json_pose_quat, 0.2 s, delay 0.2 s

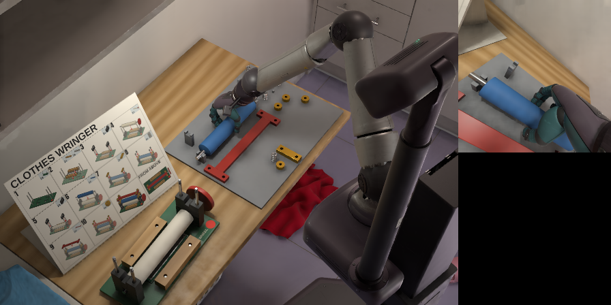R 607 28 43, -14 -3 -99, 95 26 -14, 54, tips 15 12 124, 24 81 126, 6 82 125, -10 40 66, -21 39 60. Base. Camera -411 837 1534, 49 -39 -78, -62 -78 0
{"arm": {"position": [0.607, 0.028, 0.043], "rotation": [0.044, -0.605, -0.793, 0.055], "gripper": 0.054, "thumb": [0.015, 0.012, 0.124], "index": [0.024, 0.081, 0.126], "middle": [0.006, 0.082, 0.125], "ring": [-0.010, 0.040, 0.066], "little": [-0.021, 0.039, 0.060]}, "base": [0.000, 0.000, 0.000]}

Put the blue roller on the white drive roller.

{"arm": {"position": [0.608, 0.028, 0.042], "gripper": 0.041, "thumb": [0.015, 0.025, 0.123], "index": [0.023, 0.076, 0.125], "middle": [0.006, 0.076, 0.124], "ring": [-0.010, 0.040, 0.065], "little": [-0.021, 0.039, 0.059]}}
